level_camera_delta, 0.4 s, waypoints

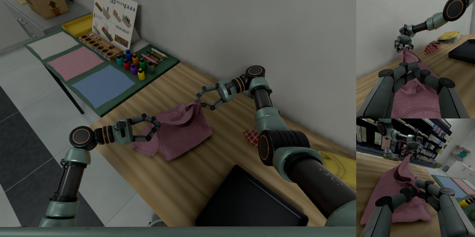R 84 509 442, -91 29 -29, -40 -46 79, 0, tips 0 -6 142, 12 7 145, -12 8 145. L -78 509 332, 94 14 31, 26 32 -91, 0, tips 0 4 141, 12 -3 144, -12 -5 144. Base. Head 0 54. Camera 1457, 0 81 58, 100 0 0

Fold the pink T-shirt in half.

R497505509479510496500t500518489i500484492m500484492 L494506506484488489500t500483489i500513493m500515492 B500500500 E500500
